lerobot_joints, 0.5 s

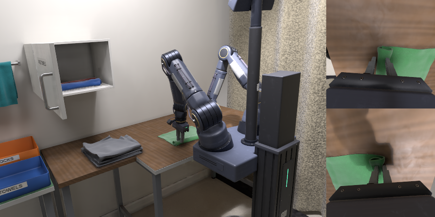R joints -14 50 -8 119 -69 16 -14, 413 -133 20, 15 0 -99, -99 1 -15, 11. L joints -18 51 -3 114 -51 23 -28, 416 86 36, 10 -1 -99, 99 -3 10, 28. Torso joints 538. Base. Camera -718 958 665, 80 -53 -28, -57 -82 -6
{"right_j1.pos": -13.6, "right_j2.pos": 49.9, "right_j3.pos": -7.5, "right_j4.pos": 118.7, "right_j5.pos": -69.0, "right_j6.pos": 16.0, "right_j7.pos": -14.4, "right_grip.pos": 10, "left_j1.pos": -17.9, "left_j2.pos": 50.5, "left_j3.pos": -3.2, "left_j4.pos": 114.1, "left_j5.pos": -51.4, "left_j6.pos": 23.3, "left_j7.pos": -28.0, "left_grip.pos": 25, "t1.pos": 537.5, "forward.pos": 0.0, "left.pos": 0.0, "turn_left.pos": 0.0}

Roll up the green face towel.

{"right_j1.pos": -13.4, "right_j2.pos": 50.3, "right_j3.pos": -7.6, "right_j4.pos": 118.5, "right_j5.pos": -69.0, "right_j6.pos": 16.1, "right_j7.pos": -14.5, "right_grip.pos": 8, "left_j1.pos": -18.5, "left_j2.pos": 53.8, "left_j3.pos": -5.2, "left_j4.pos": 113.0, "left_j5.pos": -53.0, "left_j6.pos": 20.6, "left_j7.pos": -26.3, "left_grip.pos": 22, "t1.pos": 537.2, "forward.pos": -0.1, "left.pos": 0.3, "turn_left.pos": 0.0}
